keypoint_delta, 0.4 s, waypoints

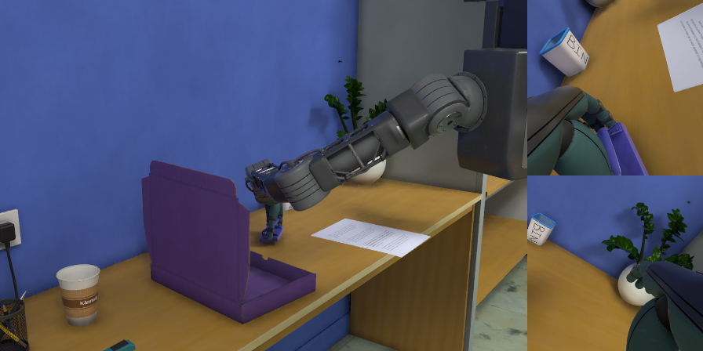R 614 382 1929, -16 97 19, -64 -25 73, 96, tips 15 -37 106, 21 130 107, 4 131 108, -12 130 104. L 29 595 1734, 0 100 0, -23 0 -97, 91, tips 14 10 124, 21 -95 125, 4 -96 125, -12 -94 121. Base. Camera 1374, 0 24 97, 100 1 0

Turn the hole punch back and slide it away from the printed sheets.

R500500500t500500500m500500500r500500500 L484499506534501513466500488t500476504i500514501m499508500r500502501 B500500500
